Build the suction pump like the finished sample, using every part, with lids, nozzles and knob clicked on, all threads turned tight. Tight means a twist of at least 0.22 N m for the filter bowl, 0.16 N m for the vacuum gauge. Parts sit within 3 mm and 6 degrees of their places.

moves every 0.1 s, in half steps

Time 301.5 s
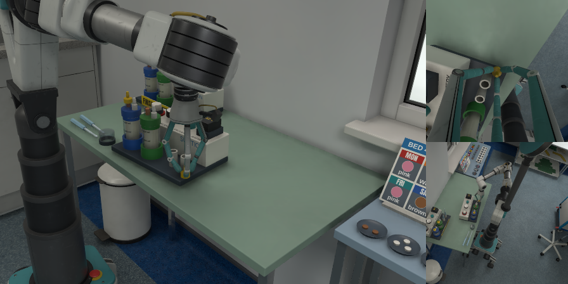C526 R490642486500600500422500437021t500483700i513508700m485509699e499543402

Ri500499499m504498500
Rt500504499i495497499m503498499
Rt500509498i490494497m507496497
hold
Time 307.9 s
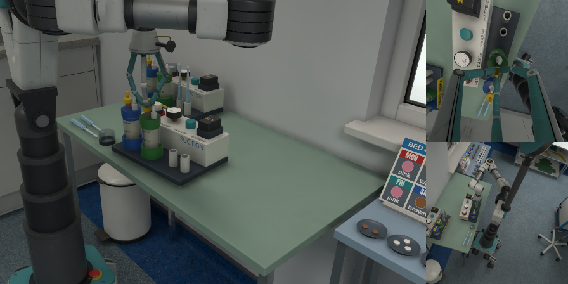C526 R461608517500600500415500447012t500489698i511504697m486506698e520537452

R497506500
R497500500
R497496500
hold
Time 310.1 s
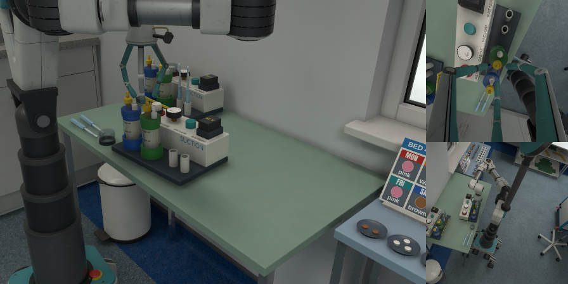C526 R458603519499600500418499442049t500468699i527515700m474515699e521533460

R380472586499412498500i505503500
R374486588500404500500
R374504585500400500500
R381526581501400502500
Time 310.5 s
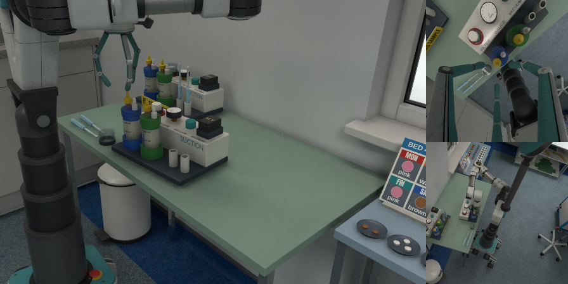C526 R439599533500600499457499410065t500461699i534520700m466520699e516530493

R394566572501402502500
R410604560501410502500
R438642541503434500500
R464660522
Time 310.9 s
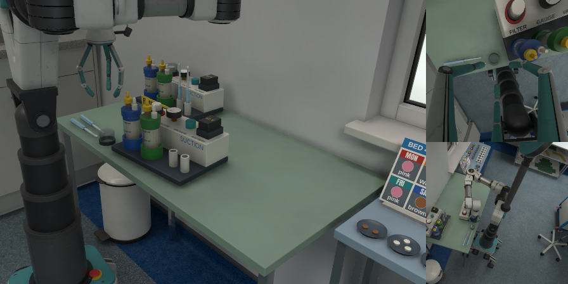C526 R425612544500600499505499400066t500461699i534520700m466520699e507539514

R483652507503484500500e488586504
R493628500
R496588498
R496552501
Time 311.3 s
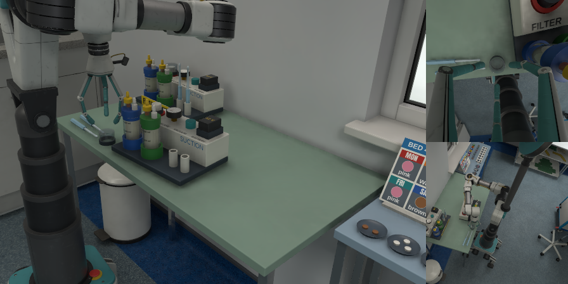C526 R423632545500600500512500401066t500461699i534520700m466520699e505551514

R498524501
hold
R498502501
hold
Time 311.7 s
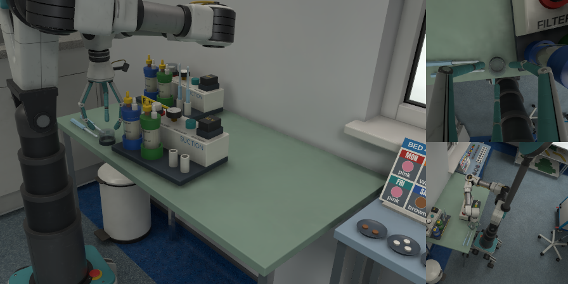C526 R423636545500600500512500401066t500461699i534520700m466520699e505553514

hold
R497508500500494500500
R497516500500488500500
R498530501500480500500
R498536501500476500500
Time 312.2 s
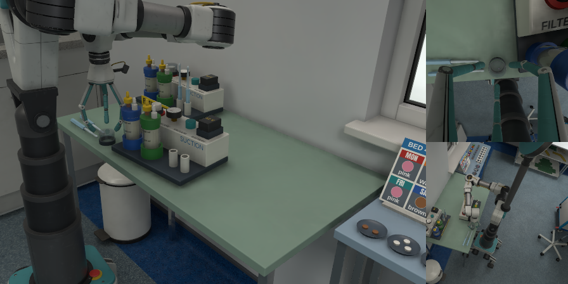C526 R423639545500600500517500401066t500461699i534520700m466520699e505554514

R498538501500476500500
R497532502500480500500
R498520501500486500500
hold
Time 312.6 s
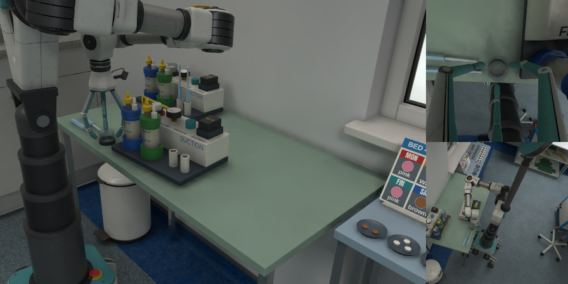C526 R423644545500600500528500404066t500461699i534520700m466520699e504556514

hold
hold
hold
Rt500503500i498498500m502499500
Rt500505500i496497500m504498500
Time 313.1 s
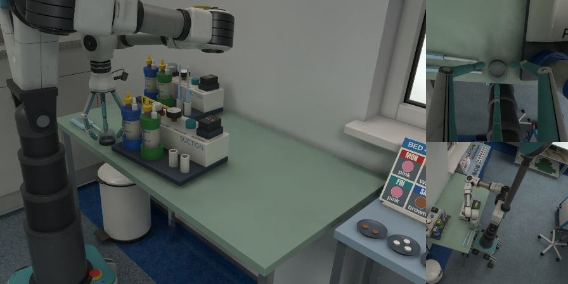C526 R423644545500600500529500404063t500462699i533519700m467519699e504556514

Rt500505500i496497500
Rt500505500i495498500m504498500
Rt500505500i495498500m504498500
Rt500505500i495498500m504498500
